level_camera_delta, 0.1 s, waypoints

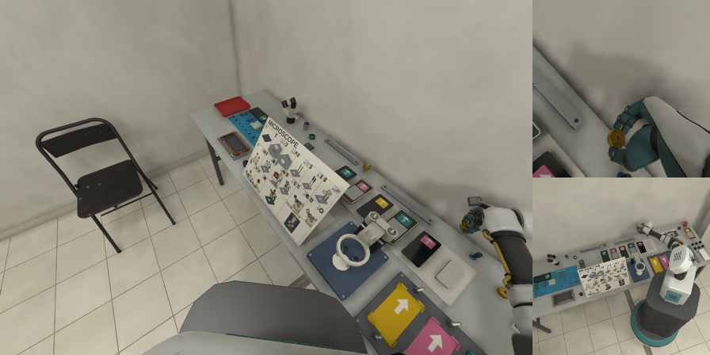R 687 622 295, 0 100 0, 66 0 75, 25, tips 15 24 125, 24 64 125, 6 64 125, -10 42 58, -22 41 53. Base. Camera 711, -1 77 64, 100 1 0

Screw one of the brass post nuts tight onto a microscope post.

R499473500500499501485t501509498i499496499m500497499r500500500l501499501 B500500500
